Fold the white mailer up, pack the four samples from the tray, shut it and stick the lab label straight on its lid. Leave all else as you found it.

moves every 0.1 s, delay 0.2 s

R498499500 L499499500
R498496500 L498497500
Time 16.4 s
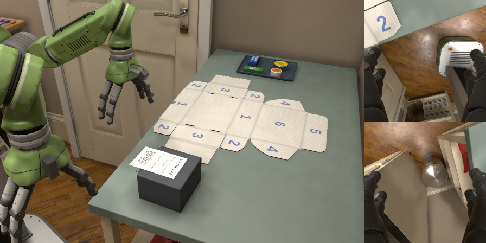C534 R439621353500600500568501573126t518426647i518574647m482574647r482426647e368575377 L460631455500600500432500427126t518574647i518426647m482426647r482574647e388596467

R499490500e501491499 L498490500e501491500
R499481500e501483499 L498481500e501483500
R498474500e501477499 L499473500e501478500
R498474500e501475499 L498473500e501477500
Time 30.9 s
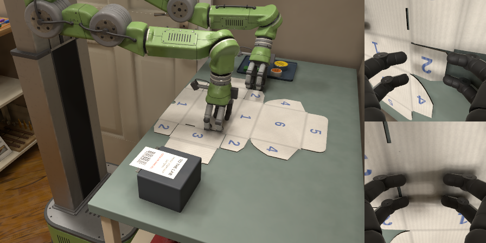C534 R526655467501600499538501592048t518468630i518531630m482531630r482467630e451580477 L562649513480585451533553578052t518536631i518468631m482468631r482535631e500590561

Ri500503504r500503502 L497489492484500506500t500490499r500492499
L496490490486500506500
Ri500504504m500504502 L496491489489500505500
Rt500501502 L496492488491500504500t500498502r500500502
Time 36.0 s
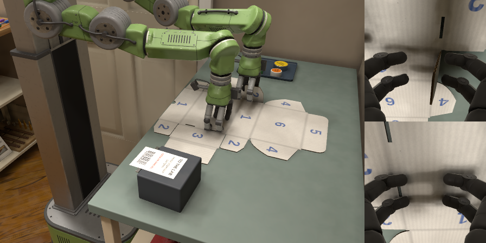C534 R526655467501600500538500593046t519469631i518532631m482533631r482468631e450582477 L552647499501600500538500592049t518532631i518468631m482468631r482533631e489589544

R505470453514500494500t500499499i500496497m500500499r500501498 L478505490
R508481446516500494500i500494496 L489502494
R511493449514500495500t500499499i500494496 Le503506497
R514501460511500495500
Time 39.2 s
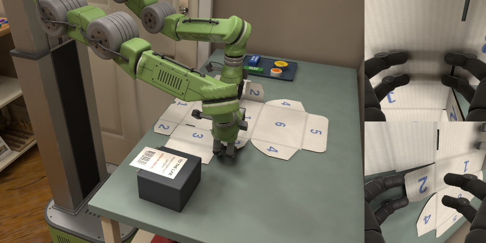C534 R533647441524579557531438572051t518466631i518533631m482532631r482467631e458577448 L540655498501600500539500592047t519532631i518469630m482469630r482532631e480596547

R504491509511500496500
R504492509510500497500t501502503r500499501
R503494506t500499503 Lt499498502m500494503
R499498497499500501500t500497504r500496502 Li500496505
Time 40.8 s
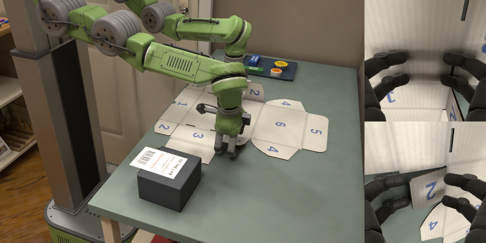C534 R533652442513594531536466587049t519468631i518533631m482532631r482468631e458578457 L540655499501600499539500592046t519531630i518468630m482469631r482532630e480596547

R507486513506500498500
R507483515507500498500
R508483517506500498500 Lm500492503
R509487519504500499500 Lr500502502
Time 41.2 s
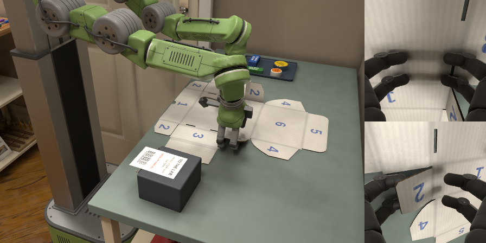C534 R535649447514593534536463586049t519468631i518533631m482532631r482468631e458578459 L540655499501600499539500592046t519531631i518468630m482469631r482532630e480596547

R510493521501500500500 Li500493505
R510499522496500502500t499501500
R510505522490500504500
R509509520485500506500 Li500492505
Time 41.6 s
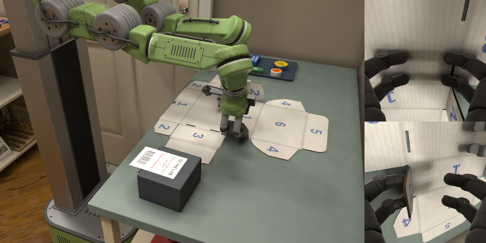C534 R538643455516591538535458584049t519467631i518533631m482532631r482468631e459576461 L540655498501600499539500592046t519531631i518469630m482468631r482532630e480596547

R509512518483500507500
R508514516483500507500
R507516514484500506500
R506518511486500505500 Li500491505m500492503
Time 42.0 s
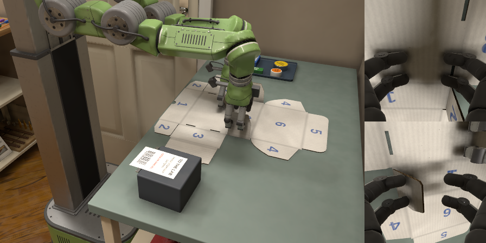C534 R541646462509597521538477590049t518468631i518533631m482532631r482468631e463575469 L540655498501600499539500592046t519531631i518469630m482468631r482532630e480595547

R505517509489500504500 Lt499502502
R503511504
R501503499t501500500 L498513502
R499494494 L498500501r500502503
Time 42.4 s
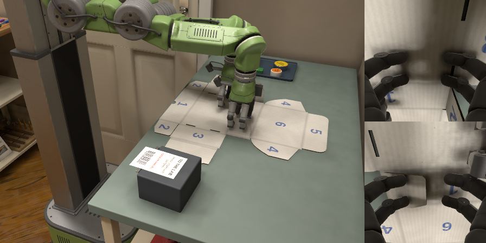C534 R543652467501600502539498592049t518468631i518533631m482532631r482468631e469575475 L540655499501600499539500592046t518531630i518468630m482468631r482532630e480595547

R498488491 L497490501
L497490500t501501500
R497495498 Lt501500499i500499500m500503499r500499499
Li500506497m500506498r500498498
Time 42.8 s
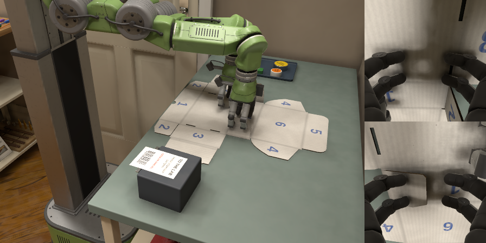C534 R544651465500600500539500592048t519468631i518533631m482532631r482468631e468574475 L540654499500600500539500592054t518533632i518463634m482462633r482533633e480595547

Lt500499499i500507496m500507498
Rt499500500 Lt499500500m500504498
Lt500500501i500503498m500502499r500500499
R498501501 L499499501
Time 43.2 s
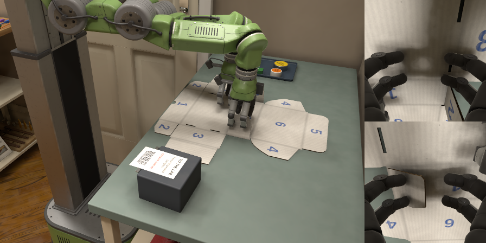C534 R543650465500600500539499592049t519468631i518533631m482532631r482468631e467574475 L540652499500600500539500592051t519532631i518465632m482466632r482532631e479595547

hold
Lt500500499
hold
L499499500
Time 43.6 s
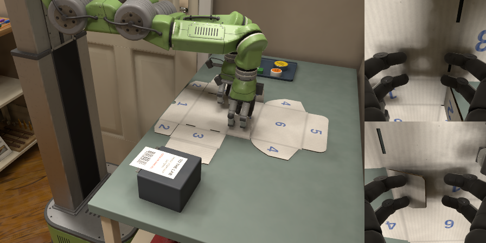C534 R543650465500600500539499592049t518468630i518533631m482532631r482468631e467574475 L540652499500600500539500592049t519532632i518468631m482468631r482532631e479595547

Rt501500500i500498500m500499500r500501500 Lt500499499i500501500m500501500r500499500
R494495490t501500501i500493500m500493500r500507500e497504496 Lt500494500i500507500m500507500r500493500
R488489476i500488500m500488500r500512500e490507490 Lt500488500i500512500m500512500r500488500
R471486474i500488500m500488500r500499500e474514491 Lt500490500i500512500m500512500r500488500
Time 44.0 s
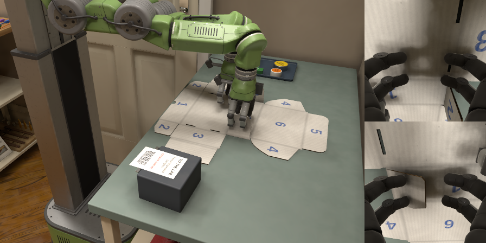C534 R543650465500600500539499592048t518468630i518532631m482532631r482468631e467574475 L540651499500600500539500592048t518532631i518468631m482468631r482532631e479595547

R452486482i500488500m500488500e457515497 Lt500489500i500512500m500512500r500489500e501499499
R441490503499500499500t500506498i500495497m500495497r500507497 L497499499498500501500t500493500i500505500m500505500r500495500
R442494526498500497500t500500499i500502500m500502500r500501500 L497498498494500502500t500495500i500505500m500505500r500495500
R448498545498500496500t500505499i500498500m500498500r500506500 L497497496490500503500t500503499i500505498m500505498r500495498
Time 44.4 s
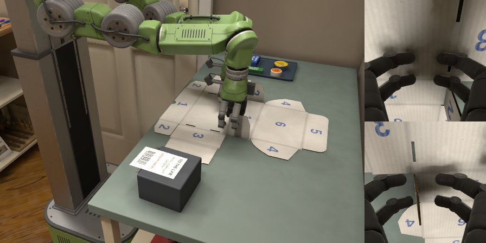C534 R532645457501600501539499592036t519468631i518520631m482520631r482472631e456579473 L540652499500600500539500592024t518520631i518480631m482480631r482520631e479594547

R455499554497500494500t500508500i500497501r500507501 L499496495488500504500i500501500m500501500r500499500
R461501558497500494500t500514500r500508500e448514516 L499497493487500505500t500499500i500501500m500501500r500499500
R463503559498500494500t500507500r500505500e453516511 L499497492486500505500t500495498i500506497m500506497r500494497e503503504
R466507559499500495500t500504500r500504500e463516506 L498497492486500505500t500499500i500500501m500500501r500500501e502500508
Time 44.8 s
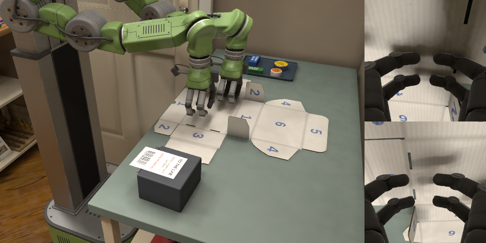C534 R512643472508600497539500592028t519473630i518517631m482517630r482477630e430585481 L538651497495599489539512591017t518519630i518486630m482486630r482514630e479595549

R469511560499500497500t500502500e473510503 L497496492486500505500t500499501i500499501m500499501r500501501e502498508
R474515555500500499500t500503500e485506502 L496498493488500505500e502501507
R481515545t500503498i500493497m500493497r500507497e493503502 L498498495490500504500e502502505
R488511529501500500500t499500500i500500501m500500501r500501500e498502501 L499499497494500503500t500499500m500499500r500501500e502502503
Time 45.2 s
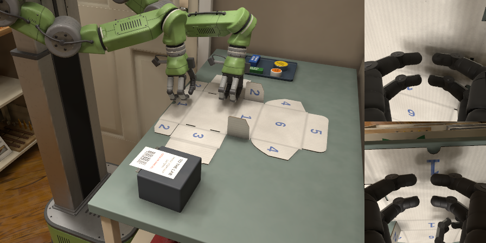C534 R499645496516598493539500592017t519482630i518515630m482515630r482484630e414591485 L538649493488595470537532587014t518517630i518487630m482487630r482513630e480596553

Rt500501501i500501501m500501501r500499501e500501501 L499499499497499501500
R498501503
hold
Ri500501500 L499500500
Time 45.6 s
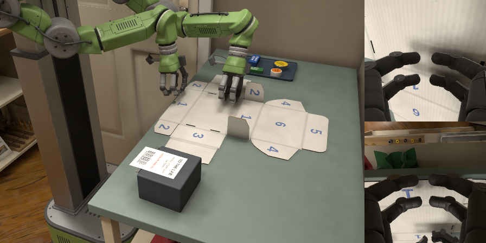C534 R494650508516598493539500592013t518484630i518513630m482514630r482486630e412591486 L537649491484591461535542584014t518515631i518486631m482485631r482515631e481596554

hold
hold
R499499501
L499499500
R499499500
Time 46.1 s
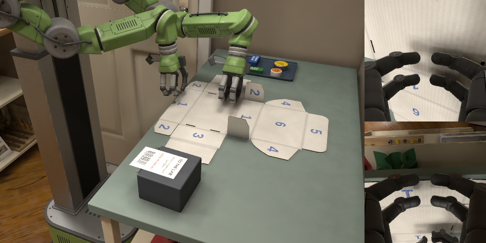C534 R494650508516598493539500592014t519485631i518515631m482515631r482485631e412591485 L537649491484591461535542584014t518515631i518485631m482485631r482515631e481597554

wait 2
L500506501
R499501500 L500513501
R501507500 L499516501
R503513499500499500500 L498514501
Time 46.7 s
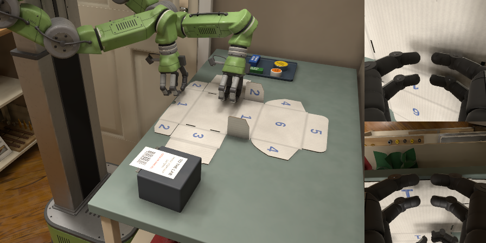C534 R494650508516598493539500592014t519485631i518515631m482515631r482485631e412591485 L537650491484591461535542584014t518515631i518485631m482485631r482515631e481597554

R504513498 L496517501
R505508497 L495521501
R507505497 L492521501t500504503r500504502
R507505497 L490521501t500506504r500506503
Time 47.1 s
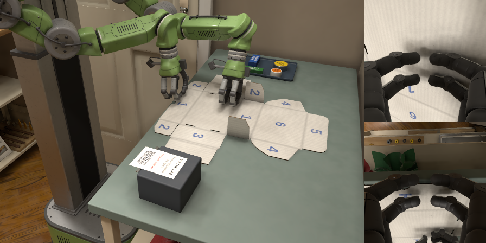C534 R495654508516598493538500592014t519485631i518515631m482515631r482485631e413593486 L538653492485591462536541584010t518512628i518485631m482485631r482512629e481597554

R507505497 Lt500507505r500507504
R506503497 Lt500508506
R506502497499500498500 Lt500509506r500508505
R506501497498500495500 Lt500509507r500508505
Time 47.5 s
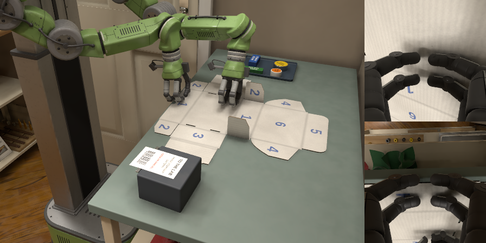C534 R497655507516598494538500592013t519486630i518514630m482515631r482485631e415593486 L538653492487592463536539584009t518511627i518485631m482485631r482511628e480598554

R506500497496501490500t499498502 Lt500509506r500508505
R505499497494501485500i500501502 Lt500509506
R505499497493501482500t499497502 Lt501509506r500508504
R505498497493500481500t500497503 Lt501509506
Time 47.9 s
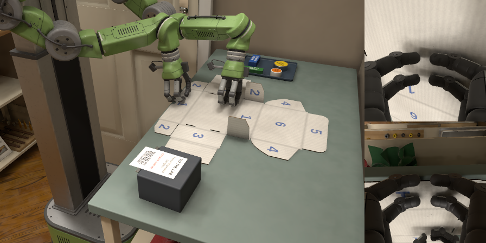C534 R498655507522597491538500592012t519486629i518515629m482515631r482485631e413594486 L537653491487592463537539584011t518513629i518485631m482485631r482513630e480598554

R505498497493500480500i500501503 Lt501510505
R505498498493500480500
R505498498492500480500t500496504i500502504
R505499498492500480500
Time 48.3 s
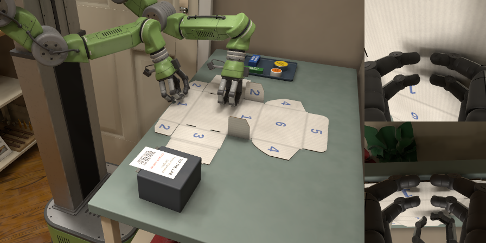C534 R498653507546587481539500592012t518486629i518514629m482515631r482485631e403597481 L537652491487592463537539584012t518514630i518485631m482485631r482515631e480598554

R505500498493500480500t500496504i500503504 Lr500506502
R505499498493500481500 Lt501510505
R505497498493500483500t500496505i500504505
R505495498494501484500i500505505 Lr500505502
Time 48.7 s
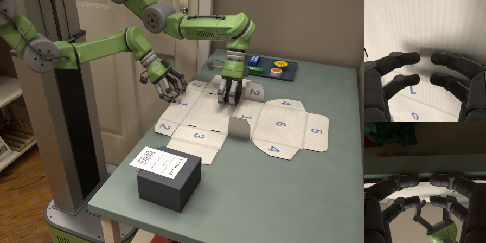C534 R498652507567569472538500592012t518486629i518513629m482515631r482485631e397599476 L537652491487592463537539584013t518514630i518485631m482485631r482515632e480598553

R506492499495501485500 Lt500510505
R508490499496500487500t500495504
R509489499497500489500i500506504
R509490498497500491500i500507504 Lr500504502
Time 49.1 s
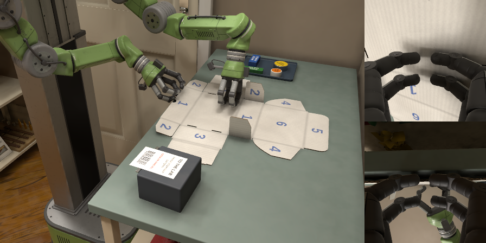C534 R497649507580550467538500592011t518486630i518513630m482515631r482485631e397601473 L537652491487592463537539584013t519514630i518485631m482485631r482516631e480598553

R511488497497500492500
R512487497497500493500
R515486496498501493500i500508505
R517486495498501494500 Lt501510504
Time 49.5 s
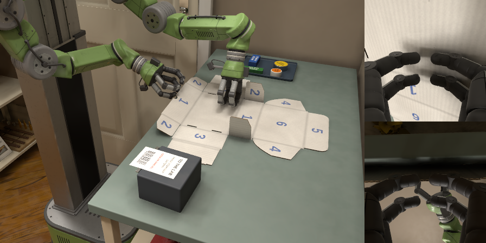C534 R498644506585538465538500593012t518485630i518513630m482515631r482485631e397602472 L537652491487592463537539584013t518514630i518485631m482485631r482516631e480598554

R519488494i500509505 Lr500503501
R521490492
R523493490500500501500t500495504
R523496486501500504500i500509505
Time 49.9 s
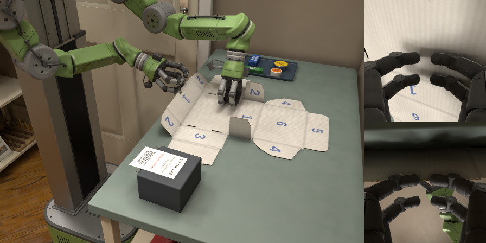C534 R502638505588531463539500592012t518485630i518513630m482515631r482485631e397602473 L537652491487592463537539584013t519514630i518485631m482485631r482515631e480598554

R521498480504500509500 Lt500510505
R517501473506500514500t500499501i500503502
R512503471506500516500t500503498i500500501 Lr500504503
R509504472506500515500t500504497i500498500 Lt500510505
